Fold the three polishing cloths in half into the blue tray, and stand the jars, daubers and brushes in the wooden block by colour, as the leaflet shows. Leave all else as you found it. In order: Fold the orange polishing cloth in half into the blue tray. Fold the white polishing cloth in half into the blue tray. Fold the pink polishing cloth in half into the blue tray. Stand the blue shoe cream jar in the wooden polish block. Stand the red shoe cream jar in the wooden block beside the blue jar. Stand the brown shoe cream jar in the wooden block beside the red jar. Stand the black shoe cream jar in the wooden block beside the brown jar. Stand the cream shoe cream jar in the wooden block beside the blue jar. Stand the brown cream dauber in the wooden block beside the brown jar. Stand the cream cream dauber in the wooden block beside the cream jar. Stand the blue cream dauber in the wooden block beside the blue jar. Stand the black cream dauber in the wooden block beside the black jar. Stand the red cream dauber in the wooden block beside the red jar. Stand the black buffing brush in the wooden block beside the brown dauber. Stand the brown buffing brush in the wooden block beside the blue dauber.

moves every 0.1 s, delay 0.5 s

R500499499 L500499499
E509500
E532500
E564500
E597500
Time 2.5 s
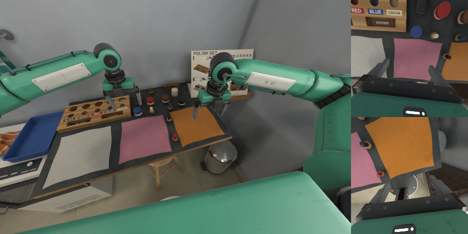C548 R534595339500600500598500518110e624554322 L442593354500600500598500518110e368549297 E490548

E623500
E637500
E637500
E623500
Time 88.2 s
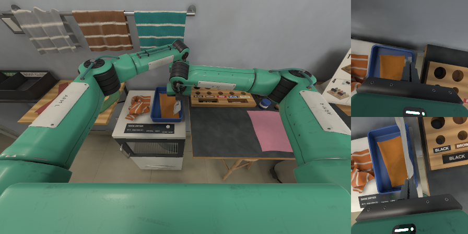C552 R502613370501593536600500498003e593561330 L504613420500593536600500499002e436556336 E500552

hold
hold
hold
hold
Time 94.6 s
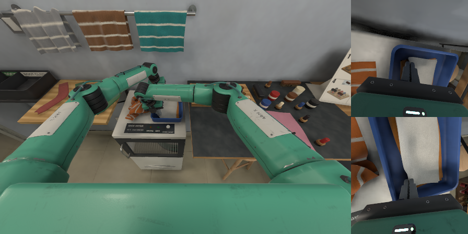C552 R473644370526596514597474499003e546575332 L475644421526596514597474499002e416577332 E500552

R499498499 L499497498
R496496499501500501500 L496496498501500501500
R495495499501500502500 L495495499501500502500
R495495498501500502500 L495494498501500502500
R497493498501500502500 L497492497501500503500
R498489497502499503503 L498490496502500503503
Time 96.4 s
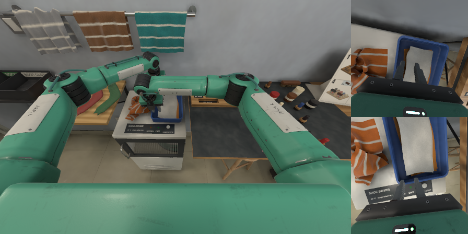C552 R471627363511597521599489498027e557567335 L473627413511597521599489498027e406565331 E500552

R517483484497501502500 L517482484498500503500
R512487488498500502500 L513487488499500502500
R506493493 L507493493
R502497497500500500503 L502497497499500500503
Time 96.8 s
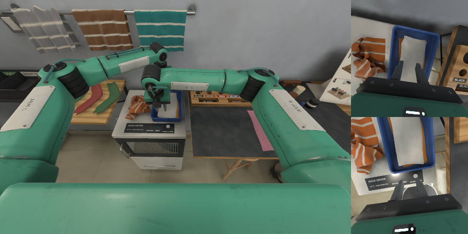C552 R481613352504598517600496499034e569563335 L482613403504598517600496499034e408557332 E500552

hold
hold
hold
hold
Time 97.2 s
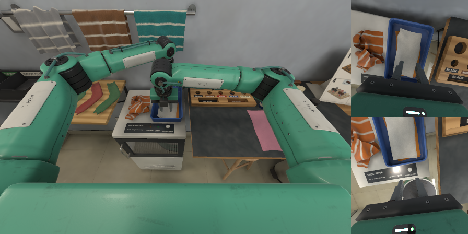C552 R487607346500599514600500498034e579561334 L489607397500599514600500499034e413553333 E500552

B500497500
B500490500
B500479500
B499468499
B499458499
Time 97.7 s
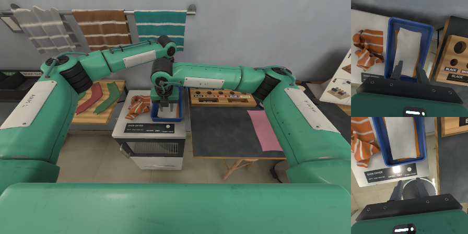C552 R487607346500599514600500498037e579561334 L489607397501599514600500499037e413552334 E500552

B499449499
B499442499
B499438499
B499435498
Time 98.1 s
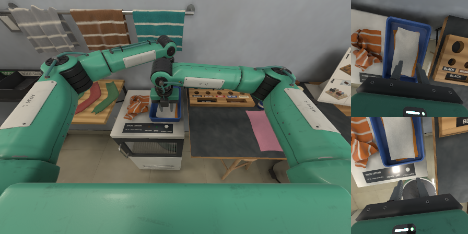C552 R488607346501599514600499498037e582561334 L489607397501599514600499499037e416552334 E500552

B499435498
B499436498
B499440499
B499444499
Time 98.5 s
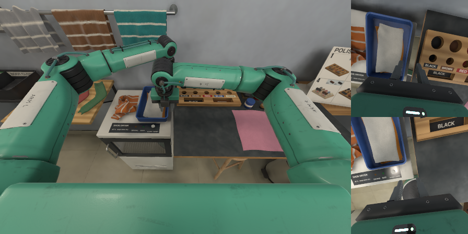C552 R488607346501599514600500498037e580561334 L489607397501599514600499499037e414552334 E500552

B499450499
B500459499
B500468499
B500479499
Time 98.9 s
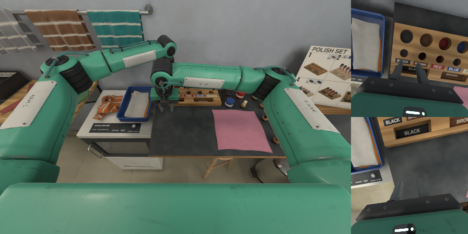C552 R487607346500599514600500498037e579561334 L489607397500599514600500499037e413552334 E500552

B499491499
hold
hold
hold
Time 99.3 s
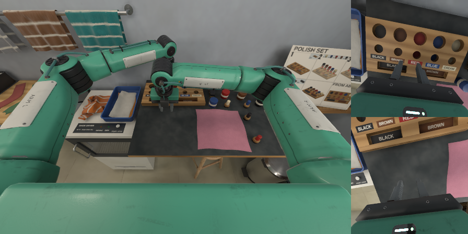C552 R487607346500599514600500498037e578561334 L489607397500599514600500499037e412552334 E500552

hold
hold
hold
hold
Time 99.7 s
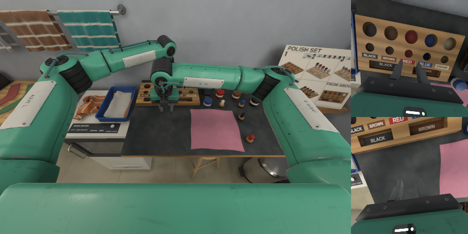C552 R487607346500599514600500498037e579561334 L489607397500599514600500499037e412552333 E500552

R509500493 L509499493e507498502
R518501486499500500500 L519500486499500500500e513499503
R526501481498501500500 L527500481498501500500e516501503
R530502478498501500500 L529502479e519504504
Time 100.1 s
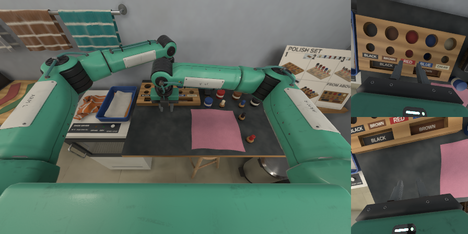C552 R487607346500599514600500498037e579561334 L489607397501599514600500499037e413552333 E500552

R532501476498500500500 L532500477498500500500
R533502475497500500500 L533501475498500500500
R535502475497501500500 L535501475498501500500
R535502476497501500500 L535501476497501501500e527501503
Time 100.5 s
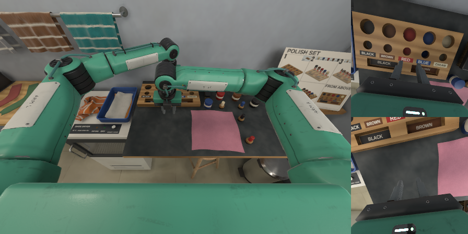C552 R491610343500599514600500498037e584562333 L493609394501599513600499499037e416554334 E500552

R533503477497500500500 L534501477e529500502
R531503479498500500500 L532502480498501500500e527501501
R528503482498501500500 L530503482
R526505485498501500500 L528503485498501499500
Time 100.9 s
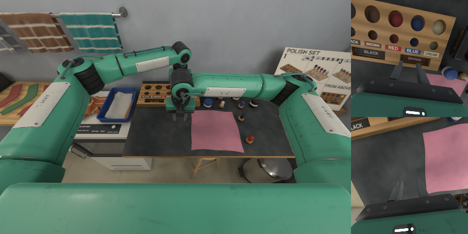C552 R505611334500599510600500498037e597564328 L506610384501600510600500498037e423555335 E500552

R525508488498501499500 L527506487
R524510489498501499500 L525510489499500500500
R524512489498501500500 L525513489498501500500
R524514489498500500500 L526515489
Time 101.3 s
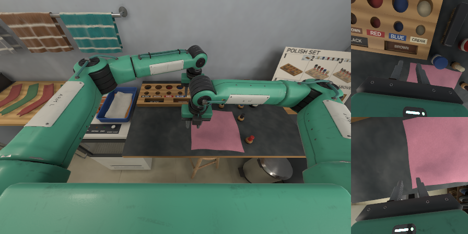C552 R518612325500600507600501497037e611565321 L519610376499600507600501497037e434555336 E500552

R523515491 L525516489499501500500
R521515491499501499500 L523517490e527508495
R519514492499501500500 L520516492499500500500
R516513493499501500500 L518514493
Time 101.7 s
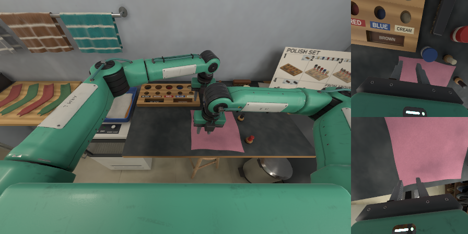C552 R531615319500600504600500495037e623567313 L533614369500600504600500496037e445557336 E500552

R513509494 L514511494499501499500
R510507495499500500500 L510508495
R505504497 L505504497
hold
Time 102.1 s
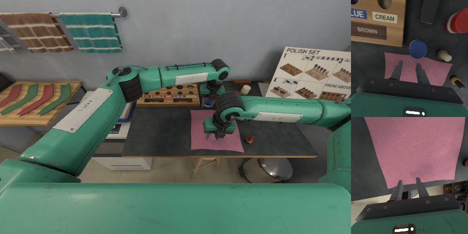C552 R541622315500600502600500495037e633570303 L545621365500600502600501494037e456561334 E500552

L499499499
hold
hold
hold
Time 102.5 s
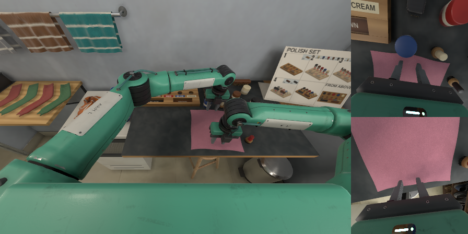C552 R548627313500600500600500494037e638571296 L551627363500600500600500494037e463564332 E500552

R498499499
L498499499
hold
hold
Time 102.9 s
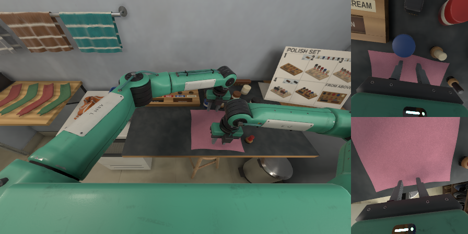C552 R548627313500600500600500494037e639571295 L552627363500600500600500494037e464565332 E500552

hold
R499501499 L499500499
R499502499 L499502499
R499503499 L499503499
R499504499 L499504499
R499505499 L499504499
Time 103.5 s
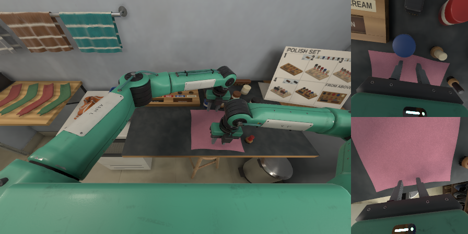C552 R548627313500600500600500494037e639571295 L552627363500600500600500494037e464565332 E500552

R499505498 L500505499
R499505498 L500505499
R500505499 L499505499
R500504499 L499504499
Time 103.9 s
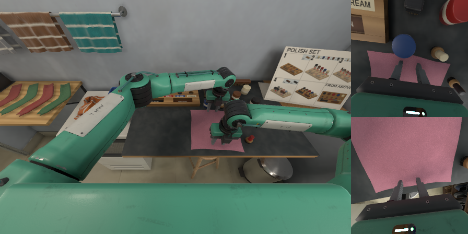C552 R548628313500600500600500494037e639572295 L552628363500600500600500494037e464565332 E500552

R499504499 L499503498
R499503499 L500502498
R499502499 L500502498500500500497
R499502499500500500497
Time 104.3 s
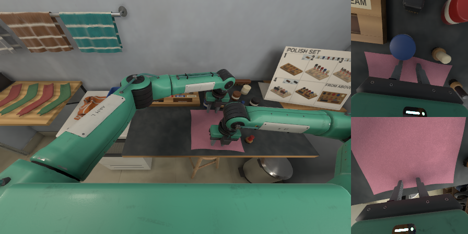C552 R548631312500600500600500494037e638573295 L552631363500600500600500494037e464567331 E500552

R499502499500500500509
L499503499
hold
hold
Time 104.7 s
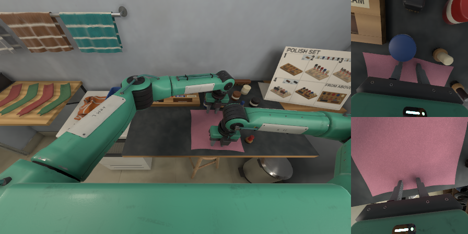C552 R548633313500600500600500494037e639574295 L552632363500600500600500494037e464568331 E500552

hold
R499502499500500500494 L499503499500500500496
hold
hold
hold
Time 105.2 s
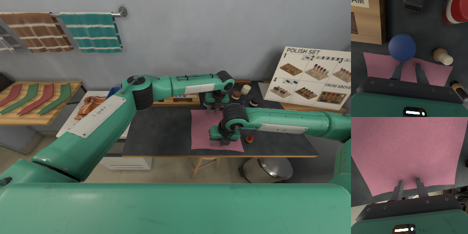C552 R548633313500600500600500494035e639574295 L552632363500600500600500494034e465568331 E500552

R499502499500500500494 L499502499499500501493
hold
L498503499500500500500
hold
R499502499500500500493 L498503499500500500493
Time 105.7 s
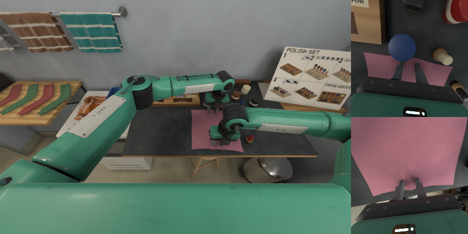C552 R548633313500600500600500494030e639574295 L552632363501600501600499494031e465568331 E500552

hold
L498503499
hold
R499502499500500500493 L498503499500500501494
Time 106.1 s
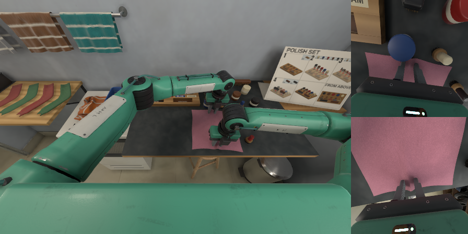C552 R548632313500600500600500494024e639574295 L552632363500600500600500494024e465568331 E500552

hold
hold
hold
R499502499500500500494 L498503499500500500494
R499502499500500500494 L498503499500500500494
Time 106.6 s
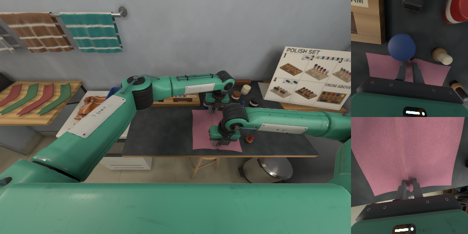C552 R548632313500600500600500494018e639574295 L553632363501600500600499494018e464568331 E500552

L498503499500500501495
hold
hold
L498503500500500500500
